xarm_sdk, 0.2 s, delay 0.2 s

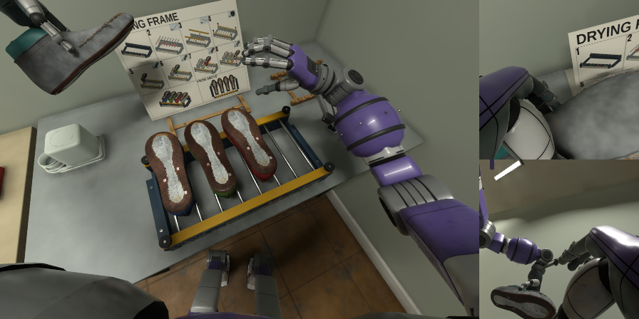R 480 5 270, 6 95 -30, -21 31 93, 95, tips 15 -8 124, 21 101 125, 4 102 126, -13 102 122. L 506 430 294, -20 -54 -82, -70 -51 50, 67, tips 15 -5 125, 21 -87 125, 4 -87 126, -13 -85 122. Base. Head 6 63. Camera 133 6 535, 45 5 -89, 10 -100 0
right.set_servo_cartesian([479.8, 5.4, 269.6, 108.0, 12.8, -179.3])
right.set_gripper_position(837)
right.move_thumb(14.7, -8.1, 124.3)
right.move_index(20.9, 101.4, 125.5)
right.move_middle(3.9, 101.6, 125.5)
right.move_ring(-12.7, 102.5, 121.7)
left.set_servo_cartesian([506.4, 429.6, 293.6, 148.6, -16.0, -44.5])
left.set_gripper_position(595)
left.move_thumb(14.8, -4.9, 124.8)
left.move_index(20.8, -87.1, 125.3)
left.move_middle(4.1, -87.2, 125.7)
left.move_ring(-12.9, -85.5, 122.0)
base.move(0.0, 0.0, 0.0)
head.move(5.7, 63.0)

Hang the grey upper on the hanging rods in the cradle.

right.set_servo_cartesian([485.6, 8.5, 279.7, 98.5, 13.3, -182.7])
right.set_gripper_position(839)
right.move_thumb(14.6, -8.0, 124.3)
right.move_middle(4.0, 101.7, 125.5)
right.move_ring(-12.7, 102.3, 121.7)
left.set_servo_cartesian([502.5, 341.3, 287.3, 130.6, -20.1, -33.2])
left.set_gripper_position(465)
left.move_thumb(15.6, -46.7, 116.9)
left.move_index(20.3, -62.2, 122.4)
left.move_middle(4.3, -72.3, 122.3)
left.move_ring(-12.4, -78.9, 121.6)
base.move(0.0, -0.2, 0.0)
head.move(5.7, 62.9)
